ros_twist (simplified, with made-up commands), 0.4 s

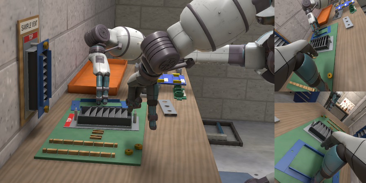R 854 16 54, 0 1 -100, -16 99 1, 119, tips 21 -14 152, 30 130 154, 6 130 155. L 691 432 119, 0 -5 -100, -50 86 -5, 85, tips 21 13 152, 21 -130 153, 8 -54 94. Base. Camera 688 1595 512, 1 -96 -26, -100 -3 5

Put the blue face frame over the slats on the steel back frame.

right_twist: {linear: {x: 0.008, y: -0.012, z: -0.045}, angular: {x: -0.02, y: -0.03, z: -0.02}}
right_gripper: {position: 0.119}
right_thumb: {thumb_x: 0.000, thumb_y: 0.000, thumb_z: 0.000}
right_index: {index_x: 0.000, index_y: 0.000, index_z: 0.000}
right_middle: {middle_x: 0.000, middle_y: 0.000, middle_z: 0.000}
left_twist: {linear: {x: 0.000, y: 0.000, z: 0.000}, angular: {x: 0.00, y: 0.00, z: 0.00}}
left_gripper: {position: 0.063}
left_thumb: {thumb_x: 0.000, thumb_y: -0.043, thumb_z: 0.003}
left_index: {index_x: 0.000, index_y: 0.032, index_z: 0.005}
left_middle: {middle_x: 0.000, middle_y: 0.000, middle_z: 0.000}
cmd_vel: {linear: {x: 0.000, y: 0.000}, angular: {z: 0.000}}
